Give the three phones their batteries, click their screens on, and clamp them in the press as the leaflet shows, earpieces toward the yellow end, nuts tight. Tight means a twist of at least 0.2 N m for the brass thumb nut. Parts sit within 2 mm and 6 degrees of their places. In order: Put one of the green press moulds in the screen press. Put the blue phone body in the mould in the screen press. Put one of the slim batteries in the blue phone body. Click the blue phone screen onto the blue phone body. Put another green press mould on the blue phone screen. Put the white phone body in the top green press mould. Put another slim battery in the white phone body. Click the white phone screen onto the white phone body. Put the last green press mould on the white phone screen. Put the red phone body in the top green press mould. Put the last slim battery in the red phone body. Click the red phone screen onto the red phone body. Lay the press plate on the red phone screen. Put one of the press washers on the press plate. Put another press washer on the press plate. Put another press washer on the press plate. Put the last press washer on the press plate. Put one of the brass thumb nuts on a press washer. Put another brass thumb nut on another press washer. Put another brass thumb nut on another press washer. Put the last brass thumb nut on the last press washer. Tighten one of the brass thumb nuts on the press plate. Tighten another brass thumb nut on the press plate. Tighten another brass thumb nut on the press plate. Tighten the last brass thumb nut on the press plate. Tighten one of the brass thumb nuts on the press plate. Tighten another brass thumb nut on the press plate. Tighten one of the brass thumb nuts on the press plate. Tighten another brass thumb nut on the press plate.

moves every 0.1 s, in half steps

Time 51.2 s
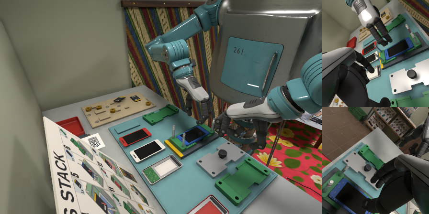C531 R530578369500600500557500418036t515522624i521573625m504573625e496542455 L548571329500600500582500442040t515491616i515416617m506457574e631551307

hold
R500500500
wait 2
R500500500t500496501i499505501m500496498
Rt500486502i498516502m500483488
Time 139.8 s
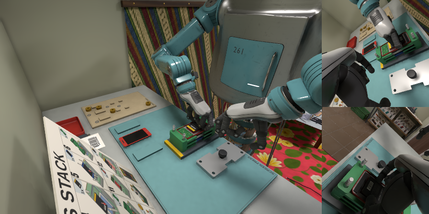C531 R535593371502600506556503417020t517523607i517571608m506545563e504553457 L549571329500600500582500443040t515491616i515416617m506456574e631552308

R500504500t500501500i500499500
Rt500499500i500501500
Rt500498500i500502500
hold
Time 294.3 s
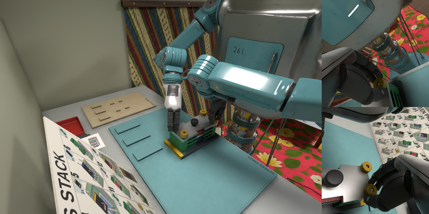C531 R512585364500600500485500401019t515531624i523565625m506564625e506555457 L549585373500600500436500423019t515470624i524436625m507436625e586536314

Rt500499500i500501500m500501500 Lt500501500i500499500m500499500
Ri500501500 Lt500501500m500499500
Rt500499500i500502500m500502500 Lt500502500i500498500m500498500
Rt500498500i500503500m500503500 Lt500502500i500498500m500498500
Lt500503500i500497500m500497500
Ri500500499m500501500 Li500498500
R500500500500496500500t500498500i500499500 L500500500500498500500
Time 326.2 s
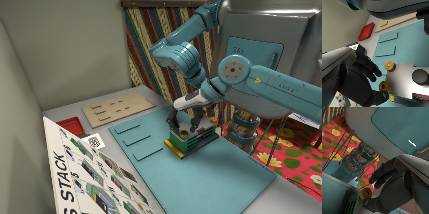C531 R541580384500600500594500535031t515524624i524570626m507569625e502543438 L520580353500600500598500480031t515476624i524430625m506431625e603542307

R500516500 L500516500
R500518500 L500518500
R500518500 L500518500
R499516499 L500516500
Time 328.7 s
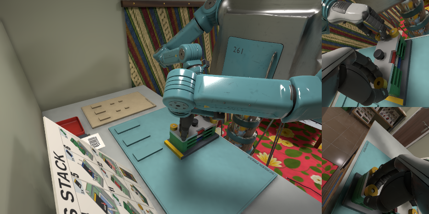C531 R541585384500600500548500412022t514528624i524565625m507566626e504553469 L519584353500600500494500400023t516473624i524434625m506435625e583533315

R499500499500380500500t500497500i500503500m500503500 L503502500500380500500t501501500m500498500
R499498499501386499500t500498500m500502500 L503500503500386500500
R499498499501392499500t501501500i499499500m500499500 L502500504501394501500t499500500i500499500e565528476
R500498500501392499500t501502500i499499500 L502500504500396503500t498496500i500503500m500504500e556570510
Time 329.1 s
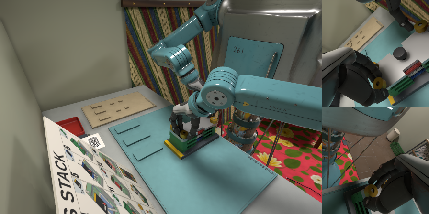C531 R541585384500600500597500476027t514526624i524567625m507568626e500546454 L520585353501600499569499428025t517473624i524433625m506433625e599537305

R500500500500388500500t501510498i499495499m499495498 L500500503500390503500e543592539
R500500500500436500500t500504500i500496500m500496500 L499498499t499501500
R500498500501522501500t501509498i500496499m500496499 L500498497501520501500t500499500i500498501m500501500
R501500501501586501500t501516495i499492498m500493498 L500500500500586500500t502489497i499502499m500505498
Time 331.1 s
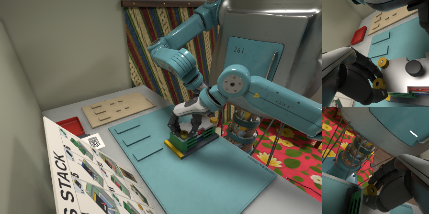C531 R541585384500600499598500521022t516528624i524566625m506565625e500542443 L520584353500600500594500465022t515472625i524435625m506435626e605552313

R500502503501604501500t501517495i499491498m500492497 L499502499499604499500t501485496i499504499m500506497
R500500503500614500500t502517495 L497500500500614500500i499505498m500506497
R501500501500618500500t503515496m500493498 L499500501500618500500t500485495i499506498m500507497
R503500500499620499500t503512497i499494498m500494498 L499500501500620500500t500487496m500506498
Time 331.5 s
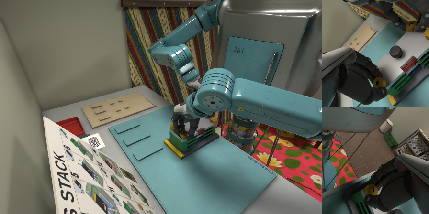C531 R541585384499600501583501444018t514531624i524564625m506564625e499547462 L520585352500600499541499409018t516469624i523436625m506436625e595543312

R504500501499620499500t501505498i500497499m500497499e531540564 L499498501501622499500t500494498i500502499m500503499
R503500500499618499500t499500500i500501500m500501500 L499498501501620499500t500501500i500500501m500499500
R503498500499552499500t500499500i500502500m500502500 L499498501500552500500t500501500i500499500m500499500
R501498501500456500500t501499500i500503500m500502500 L501498501499458499500t499502500i500498500m500498500
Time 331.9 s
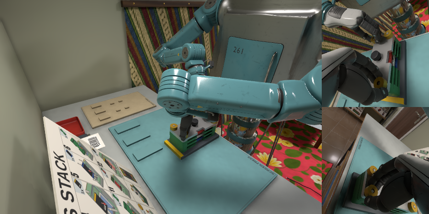C531 R541585384500600500528500404021t513529624i524565625m506565625e505554471 L519584353500600500473500404022t517472624i523435625m506435625e579536321

R499502499501396501500t501499500i500503500m500502500 L503502500499398499500t499501500i500498500m500497500
R499500499500382500500t500498500m500502500e468460443 L501502499500380500500m500498500
R499498499499380499500 L501500501500378500500
R500498500500382497500t501501500m500499500 L503500503500382500500t499500500
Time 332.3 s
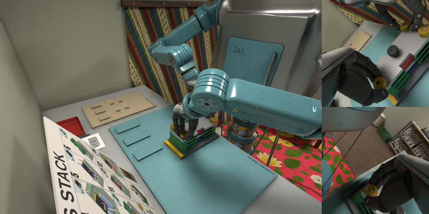C531 R541585384499600500588500453025t514527624i524567625m506568625e498546460 L519585352501600499551499414025t516473624i523433625m506433625e596544312

R499500499501382499500t501504500i500496500m500495500 L501500501501384501500t499497500i500504500m500504500e561544501
R499500499501382501500 L500500503500384503500t499500500
R500500500501434501500t501501500i499500500m500500499 L499498501500434503500i500502500m500501500
R501500501501524501500t501509497i499497499m500497498 L500498500501524501500t501494498m500501499
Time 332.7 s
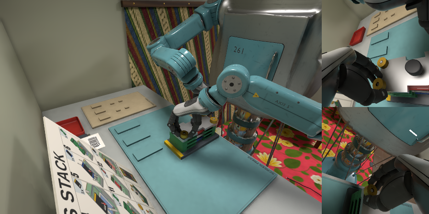C531 R541585384500600500597500523021t515529625i524565625m506565625e500541442 L520584353500600500595500468023t515473624i524436625m507435625e605552313

R500500503500590500500t501517495i499494498m500494497 L499502499499590499500t501485496i499504498m500505497
R500500503500614500500t502518494i499493498m500493497 L499500499500614500500t502478493i499509497m499509496
R501500501500618500500t503517495i499492498m500491497 L499498501500618500500t501478493i499510497m499509497
R503500500499620499500 L497498500501620499500i499511497m499509497
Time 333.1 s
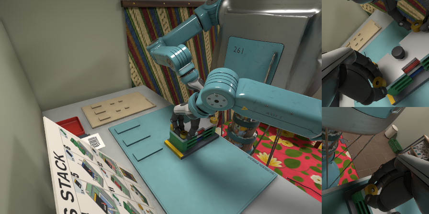C531 R541585384499600501588501452018t514532624i524565625m506564624e498545460 L520585352500600499550499413017t516468623i524436625m506436624e597544312

R504500501499622499500t502516495 L499498501501624499500m500509497
R504500501499622499500t502516495i499493498m499493498 L497498503503624500500t500481494i498510497
R504498498499604499500t502515496i499494499 L499498501503606500500t500483494i498509497m500507497
R503496497497560497500t502514496m500494498 L500496503500560500500t499485495i499508498m500506498
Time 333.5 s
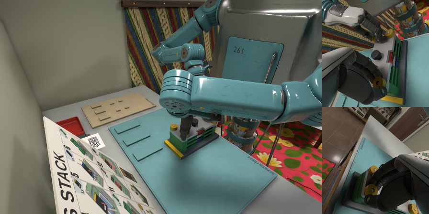C531 R541585384500600501524501403018t514531624i524564625m506564625e504553470 L519585352500600501469500405017t517468624i524436625m506436624e577535322

Rt502513496i499495499 Lt499486496i499507498
R501498499499504501500t502512496i499496498m500495498 Lt499487496
Rt502510497i499497499m500496499 L500498503500502500500t498488496m500505498
Li499506498
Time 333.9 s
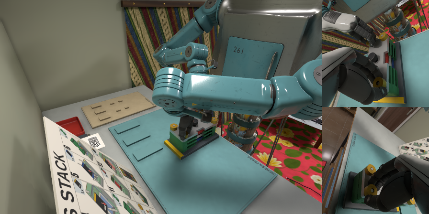C531 R541585384500600500515500401019t514530624i524564625m506564625e505554471 L519585352500600500460500408018t516469624i524436625m506436625e575534324

Rt502512497m500495498 Lt498488496
Rt501507498i500498499m500497499 Lt499493498i499503499m500503499
Rt500501500i500499500m500499500 Lt500499500i500501500m500501500
Rt500499500i500501500m500501500 Lt500501500i500499500m500499500
Rt500499500i500502500m500502500 Lt500501500i500498500m500498500
Rt500499500i500503500m500503500 Lt500501500i500498500m500497500
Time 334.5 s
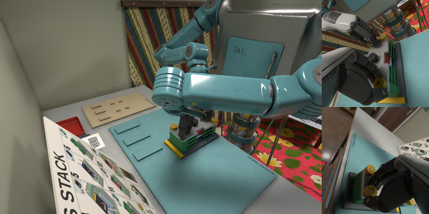C531 R541585384500600500515500401023t514528624i524566625m506565625e505554471 L519584353500600500460500408022t516472624i524434625m506435625e575534324

Rt500498500i500503500m500503500 Lt500502500i500497500
Ri500501500 Li500499500
hold
Rt501499500 Lt500501500m500499500
Rt501499500i500501500m500501500 Lt499501500i500499500
R500502500500482500500 L500500500500482500500t499502500m500499500
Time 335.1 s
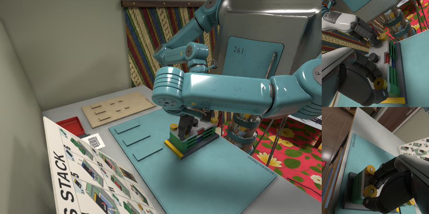C531 R541585384500600500516500401027t514526624i524568625m506568625e505554471 L519584353500600500461500408027t516474624i524432625m506432625e575534324

R501502501501436499500t501499500 L500502500500436500500
R499500501503396500500e458452478 L501502499500396500500
R497498500500380500500 L501500499500380500500
R499498499499378499500 L501500501501380501500
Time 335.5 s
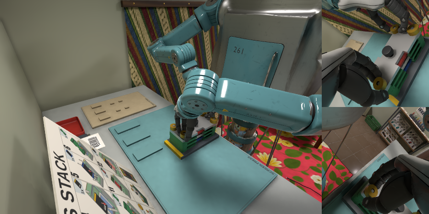C531 R541585384499600500578501437028t515525624i524569625m506569625e499546466 L519585352501600499533499406029t516475624i524431625m506432625e590542315

R497498500500382497500 L501498501501382501500
R499498499501384499500t500504500i500497500m500496500 L501500501501384501500t500496500i500503500m500503500e568548497
R500500500500382500500t500505500i500496500m500495500 L500498503501384501500t500495500i500504500m500504500
R500500500500404500500t500505500i500496500m500495500 L500498503501404501500m500504500
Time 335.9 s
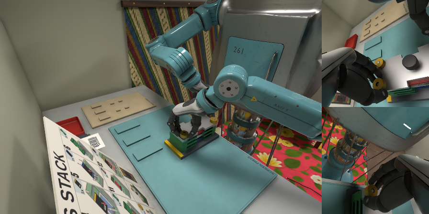C531 R541585384500600499599500516022t515528624i524566625m506566625e498541446 L520585353501600500592499461023t515472624i524434625m506435625e604551313

R500500500500486500500t500501500i500501500m500499500 L500498500501486501500t499500500i500499500m500499500
R501500501501570501500t501509497i499497499m500496498 L500502500500570500500t501493498i500502499m500502499e485476487
R500500503501610501500t502518494i499493498m500493497 L499502499500608500500t501484495i499506498m500506497
R501500501501616499500t502519494i499492498m499491496 L497500500500616500500t502477492i499511497m500511496
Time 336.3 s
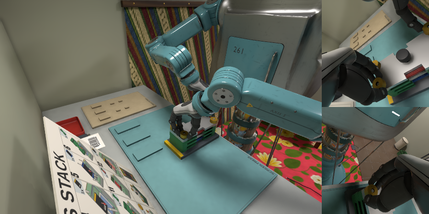C531 R541585384499600501595501470019t515531624i524565625m507565625e497542453 L520585352500600499565499424019t516470624i524436624m506436624e602548312

R501500501499618499500t502518494i499491498m499490496 L497498500500618500500t501476491m500511496
R501500501499622499500t502514496i499493498m500492497 L497498500501620499500t500482494i499508498m500508497
R503500500499622499500t501505499i500498500m500497500 L496498502501622499500t500493498i499503499m500503499
R503498500499612499500t501499500i500501500m501501500 L497498503501614499500t500501500i499499500m500499500
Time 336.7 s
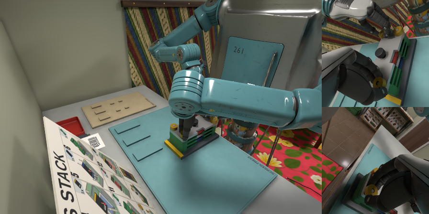C531 R541585384500600501539501408019t514530624i524564625m506565625e500548469 L519585352500600500484500401019t517470624i524436625m506436624e584539318

R501498499499534499500t501499500i500502500m500502500 L499498501500534500500t499502500i499498500m500498500
R500500500500442500500t501498500i500503500m500502500e478474488 L500498503499442499500
R499500499499390501500 L503500500499392499500
R499498499499380499500 L503500500500380500500t500499500
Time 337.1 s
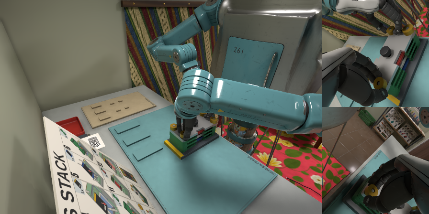C531 R541585384499600500572501430024t515528624i524567625m506567625e498545467 L519585352500600499524499403023t516472624i523434625m506434624e588541316

R499498499499380499500t500499500m500501500 L501500501501380501500
R499498499500382500500t500501500i500499500m500498500 L503500503501382501500t499501501i501499501m500500501
R501500499501382499500t500503500i500496500m500495500 L501500501501384501500i501503501m500503501
R500500500501386499500 L500498503501388501500
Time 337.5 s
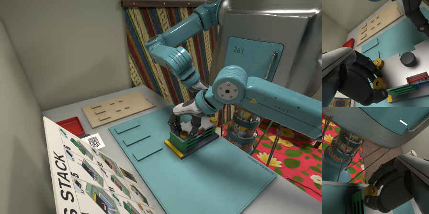C531 R541585384501600500600500509021t515529624i524565625m506565626e497540448 L520585353501600500589499454023t515473625i524435626m506435625e604549312

R500500500500452500500t501503500i499499500m500499499 L499498501501452501500t500491498i499504499m500503499
R500500500501542501500t501512496i499496498m500496497 L499500501500542500500t502480494i498507497m500508496
R500500503501598501500t502519494i498493497m500493496 L499502499499598499500
R500500503500614500500t501511497i499496499m500496498 L499500499500614500500t501483495
